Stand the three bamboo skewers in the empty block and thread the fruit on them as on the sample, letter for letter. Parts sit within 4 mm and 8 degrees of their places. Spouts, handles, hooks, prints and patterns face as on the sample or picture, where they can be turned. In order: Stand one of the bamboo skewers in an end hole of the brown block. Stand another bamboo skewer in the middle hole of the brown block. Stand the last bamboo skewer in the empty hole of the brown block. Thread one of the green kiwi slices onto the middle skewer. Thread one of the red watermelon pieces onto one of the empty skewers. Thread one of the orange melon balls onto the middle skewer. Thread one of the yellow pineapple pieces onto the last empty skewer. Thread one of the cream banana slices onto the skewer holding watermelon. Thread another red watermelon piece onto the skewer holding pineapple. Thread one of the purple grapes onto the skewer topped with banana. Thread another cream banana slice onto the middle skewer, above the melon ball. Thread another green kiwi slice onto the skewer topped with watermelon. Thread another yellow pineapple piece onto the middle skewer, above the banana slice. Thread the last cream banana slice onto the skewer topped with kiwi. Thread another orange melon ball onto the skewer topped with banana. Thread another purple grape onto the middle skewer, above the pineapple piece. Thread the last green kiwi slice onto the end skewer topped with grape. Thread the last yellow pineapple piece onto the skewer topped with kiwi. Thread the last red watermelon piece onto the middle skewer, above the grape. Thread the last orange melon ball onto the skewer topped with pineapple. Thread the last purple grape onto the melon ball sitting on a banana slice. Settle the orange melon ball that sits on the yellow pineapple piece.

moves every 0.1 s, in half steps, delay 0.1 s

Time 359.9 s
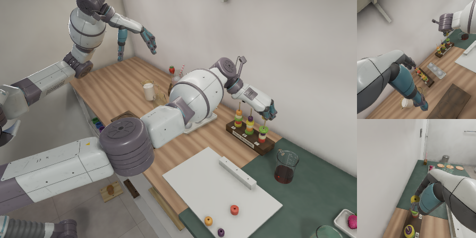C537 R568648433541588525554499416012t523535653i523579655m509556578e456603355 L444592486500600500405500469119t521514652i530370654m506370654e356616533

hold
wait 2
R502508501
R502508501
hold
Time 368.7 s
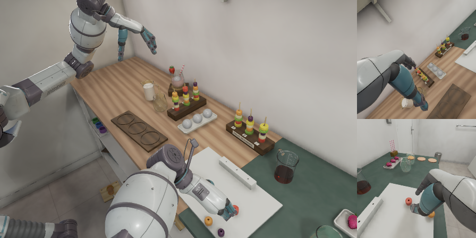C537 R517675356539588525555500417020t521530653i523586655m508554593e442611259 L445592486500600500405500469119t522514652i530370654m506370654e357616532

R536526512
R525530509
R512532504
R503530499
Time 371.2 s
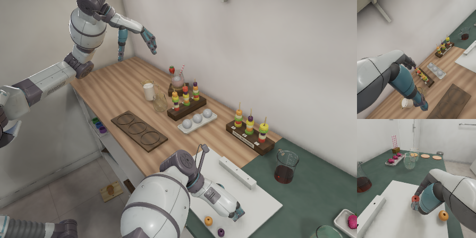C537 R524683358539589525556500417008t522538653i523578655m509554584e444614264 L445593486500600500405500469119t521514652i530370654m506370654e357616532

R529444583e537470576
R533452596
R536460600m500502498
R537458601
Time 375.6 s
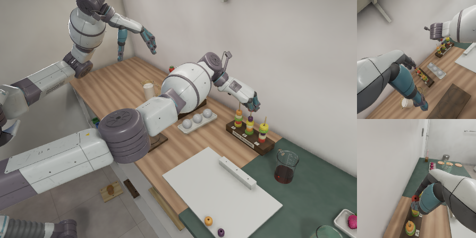C537 R557649449540588525555499416009t523538653i523578655m509556578e452603366 L444592486500600500405500469119t521514652i530370654m506370654e356616533

R502508501t500519494i503480493
R502504501t500506498i501493498
R500500500t500499500i500501500
R500498500
R500496500i500501500
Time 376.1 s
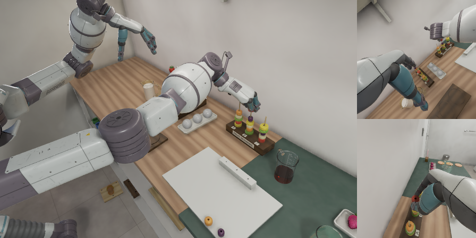C537 R557649449540588525555499416011t523536653i523580655m509556578e452603366 L445593486500600500405500469119t521514652i530370654m506370654e356616533

R500496500t500499500
R500494500t500498500i499502500
R498482504t500495500i499505500m500499504
R497470505t499496500m500498509
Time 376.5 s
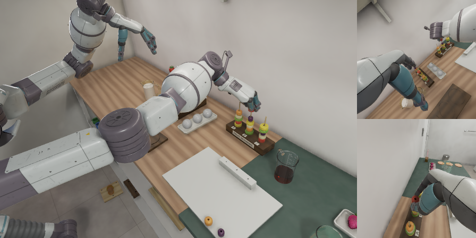C537 R557648449540588525555499416014t522534653i523581655m509556578e452602366 L445593486500600500405500469119t521514652i530370654m506370654e356616533

R495474504t499498500i500502500m500498509
Rm500498506
Rm500499504
R503502499m500499504
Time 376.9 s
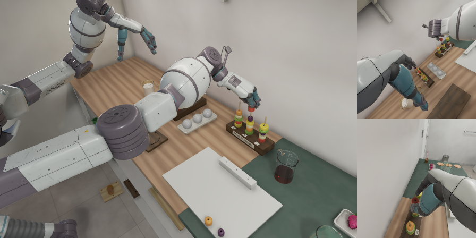C537 R557644450540588525555499416017t522532653i523585655m509553588e451600367 L444593486500600500405500469119t521514652i530370654m506370654e356616533

Rm500500503
Rm500501502
R500498500t500503500i501495500m500502502
R504498497t500506500i501492500
R506500497t500509500i501489500
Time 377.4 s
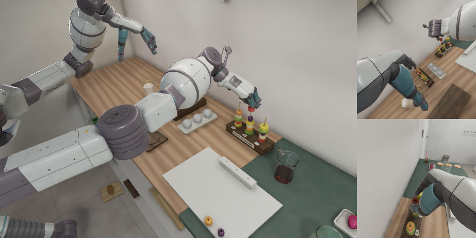C537 R557644450540588525555499416016t522532653i523584655m509554591e451600367 L445593486500600500405500469119t522514652i530370654m506370654e356616533

Rt499510500i500494500
Rt499503500i500495500
R500504500t500503500
R500510500i501495499
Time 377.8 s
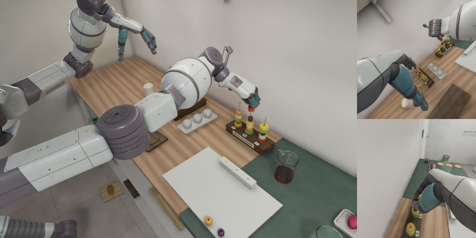C537 R558644450539588525555499416002t521542653i524574655m509555592e451600367 L445593486500600500405500469119t522514652i530370654m506370654e356616533

R500518500t501508498i502490497m500500497
R500520500t500501500i500501500m500500501
R500524500t499501500m500500501
R500526500
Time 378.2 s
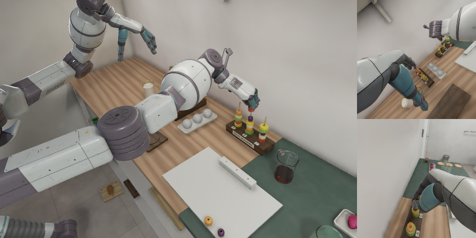C537 R558646449540588525555499416000t522544653i525569654m509555591e451601367 L444592486500600500405500469119t521514652i530370654m506370654e356616533

Rt498499501i499504501
Rt498498501i499504501
hold
Rt497497501i499504501
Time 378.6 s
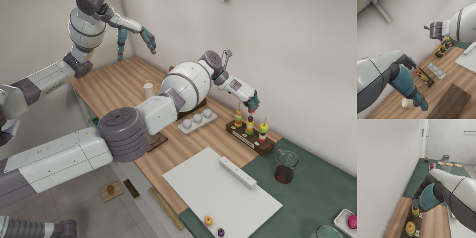C537 R557647449540588525555499416000t523546653i524571655m509555593e452602367 L444592486500600500405500469119t522514652i530370654m506370654e356616533

R502520501t497496501i499504501
R501528498t496496501
R500540496
R500548496
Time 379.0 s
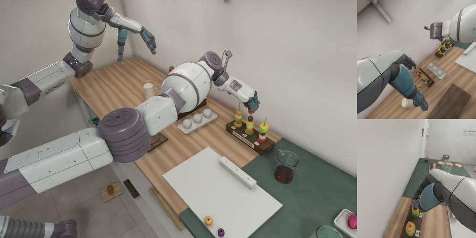C537 R557648449540588525555499416000t524544653i524575656m509555593e452602366 L444592486500600500405500469119t522514652i530370654m506370654e356616533

R502550496i500499500
R504544497t494497500
R504534497t493497500i500498499
R503526499i500497499
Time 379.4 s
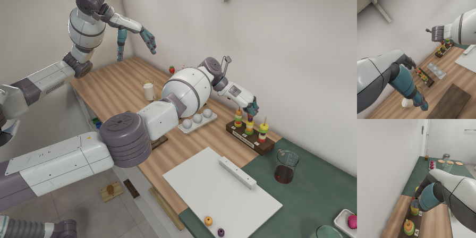C537 R557653448540588526555499416001t524544654i524575656m509555593e453605364 L444592486500600500405500469119t522514652i530370654m506370654e356616533

Rt492498500
hold
Rt491499500i500497500
R504526500
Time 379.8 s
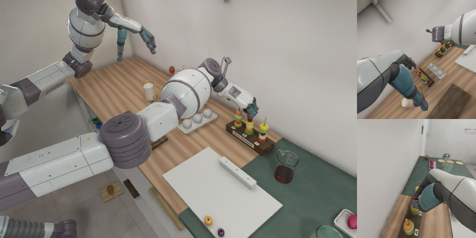C537 R557654448540588526555500416001t524543653i524574655m509555593e453605364 L444592485500600500405500469119t522514652i530370654m506370654e356616533

R505532498t490499499i500497499
R505536496
R505540494t490500499i500497499
R507540495i500497499
R507540495t495502499i501495498
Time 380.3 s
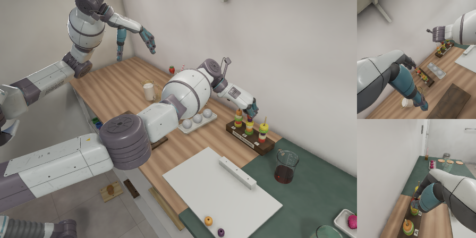C537 R556654448540588527555500416001t524542653i524573655m509555593e453605362 L444592485500600500405500469119t521514652i530370654m506370654e356616533

Rt497505499i501493498m500500497
Rt497505499m500499496
hold
Rm500500497
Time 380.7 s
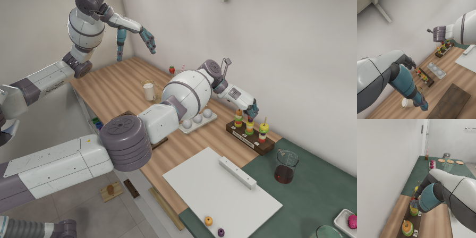C537 R556654447540587527555500416001t526543653i524573655m509555591e454606362 L444592485500600500405500469119t522514652i530370654m506370654e356616533

hold
Rt495504499
hold
Rm500500499
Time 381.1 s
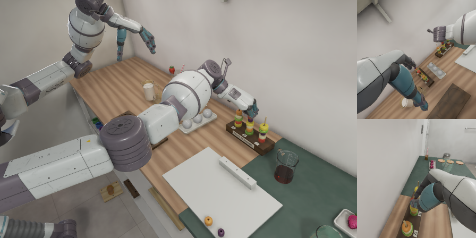C537 R557654447541588526555500416000t528544653i524572655m509555588e454606362 L444592485500600500405500469119t522514652i530370654m506370654e356616533

hold
hold
Ri501494498m500500499
hold
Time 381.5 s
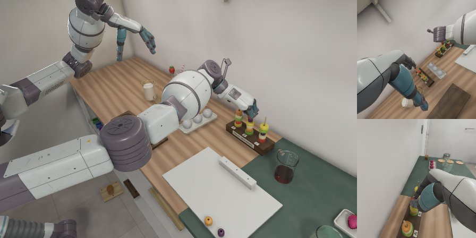C537 R557654447541587526555500416000t529544653i524572655m509555587e454606362 L444592485500600500405500469119t521514652i530370654m506370654e356616533

Rm500500498
hold
Rt493505498i501493498
Rt493506498
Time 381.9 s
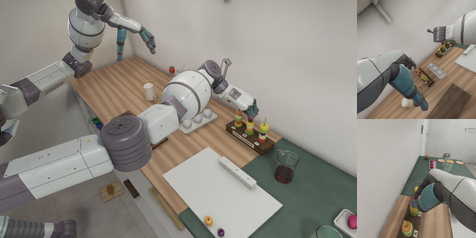C537 R557655447541588526555500416000t529543653i524572655m509555585e454606362 L444592485500600500405500469119t521514652i530370654m506370654e356616533

Rt493507498i501492498m500500499
Rt495506499i501493498
R505522503t498502499i500497499
R505508503t500499500i500501500m500500501
R505500503
R501490503t500499500i500501500
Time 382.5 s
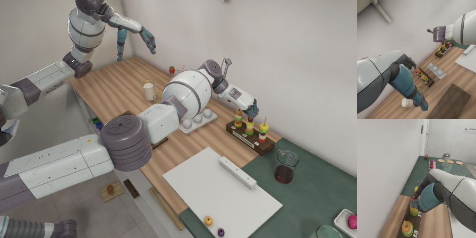C537 R557654447540588526555500416000t529543653i524572655m509555584e453605362 L444592485500600500405500469119t521514652i530370654m506370654e356616533

R499474502t500499500i500502500
R495456497t500497500i500503500
R481454472500502500500t497493500i499508500m500500502
R464466445t495490500i498510500m500500503
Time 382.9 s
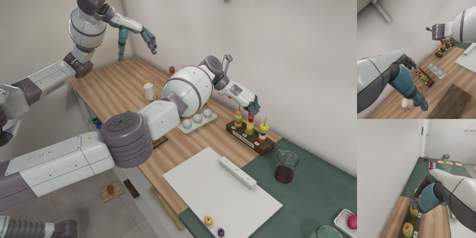C537 R557650447540588525555499416003t529541653i524574655m509555585e453602362 L445592486500600500405500469119t521514652i530370654m506370654e356616533

R452492416502504501500t494492500i498509500
R444516405501504503500m500500503
R440532403499504502500t497498500m500500503
R438536407499504502500
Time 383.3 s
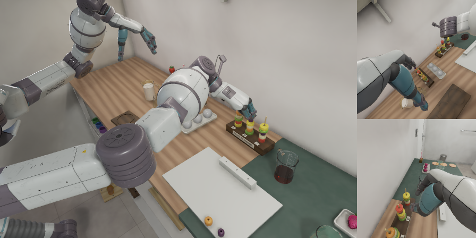C537 R548646432541588525553499415017t523532653i523584655m509555588e458599341 L445592485500600500405500469119t521514652i530370654m506370654e356616533

R437536406m500500503
R437536404500504504500
R438534402500506504500
R438534402
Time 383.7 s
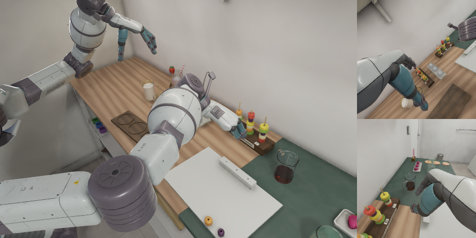C537 R535653414542588524551499414018t522531653i523585655m509554592e460601317 L445593486500600500405500469119t521514652i530370654m506370654e356616533

R438536402498504504500
R437536404498504504500
R437536404499506502500
R437534404
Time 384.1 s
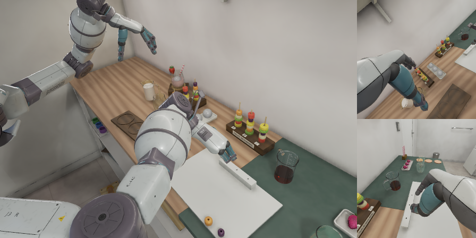C537 R523659394542588523548500412018t522531653i523585655m509554592e457604297 L445593486500600500405500469119t521514652i530370654m506370654e356616533

R439534405499504502500
R439532405498504504500
R437534404498506504500
R437534404499506502500
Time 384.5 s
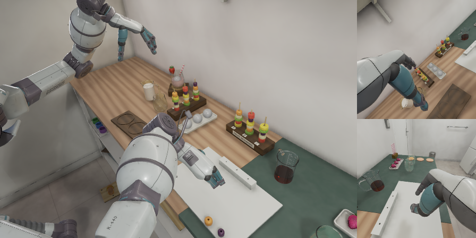C537 R510666375542588521546500411018t522531653i523585655m509554592e451608277 L445593486500600500405500469119t522514652i530370654m506370654e356616533

R439536405
R442532409499504502500
R451526425e459506436
R466518448499504502500e471502456
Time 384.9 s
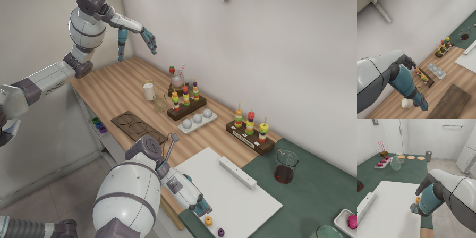C537 R498672355543588520543500410018t522531653i523585655m509554592e442611259 L445593486500600500405500469119t521514652i530370654m506370654e356616533

R483510476e486502479
Re497500494
hold
hold
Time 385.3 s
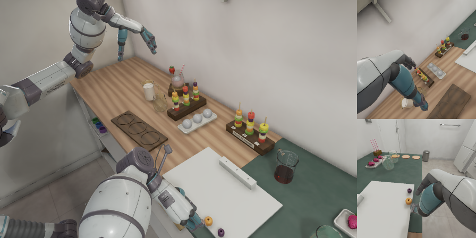C537 R493674348543588519541500409018t522531653i523585655m509554592e438611253 L445592486500600500405500469119t521514652i530370654m506370654e356616533

R513506500
R526514502
R536524505
R536530505
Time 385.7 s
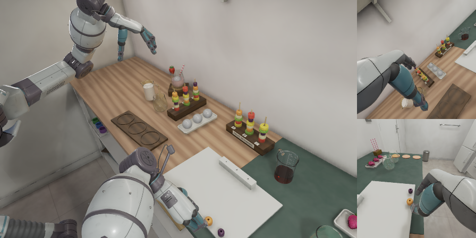C537 R496676349542589519541500409018t522531653i523585655m509554592e439612254 L444592486500600500405500469119t522514652i530370654m506370654e356616533

R527532505
R512530502
R503528499
R501526498
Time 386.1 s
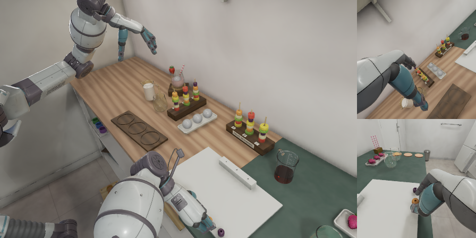C537 R501682350542589519541500409018t522531653i523585655m509554592e440614257 L445593486500600500405500469119t521514652i530370654m506370654e356616533

R500516500
hold
hold
hold
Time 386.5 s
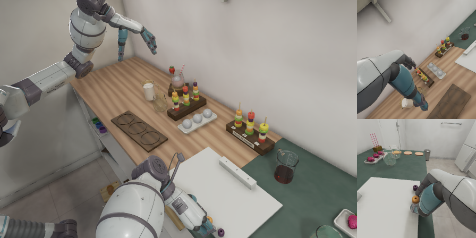C537 R501685350542589519541500409018t522531653i523585655m509554592e440616257 L445593486500600500405500469119t522514652i530370654m506370654e356616533

Ri500499500
Rt499503500i500496500
hold
Ri501495500
Rt500503500i501495500
